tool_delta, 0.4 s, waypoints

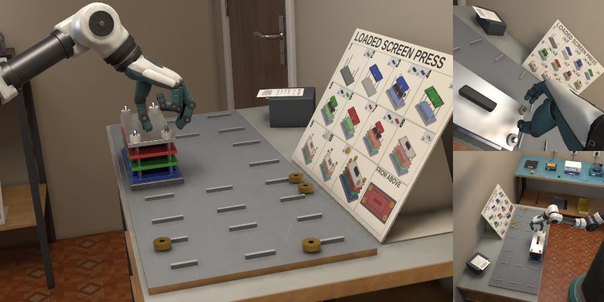R -138 333 1186, 0 100 0, 97 0 23, 44, tips 15 15 124, 24 74 125, 6 74 125, -10 41 64, -22 39 58. Base. Camera 1327, -2 32 95, 100 7 0

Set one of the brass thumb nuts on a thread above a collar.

R500500471500500500496t500505500i500500500m500500500r500499502l501500501 B500500500
